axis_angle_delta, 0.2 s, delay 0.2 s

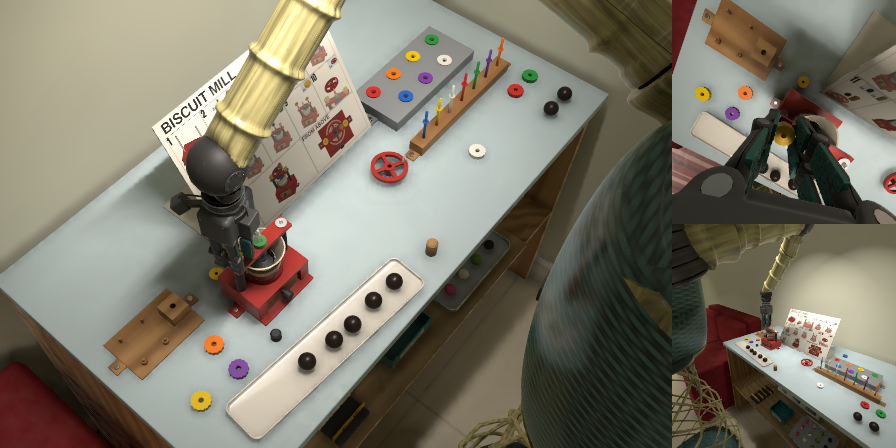R 684 87 965, 0 0 -100, 19 -98 0, 22. Base. Camera 146 552 2062, 33 -46 -83, -81 -58 0

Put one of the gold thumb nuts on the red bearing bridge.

position: 0.0 0.0 1.0; gripper: 0.0
base: 0.0 0.0 0.0
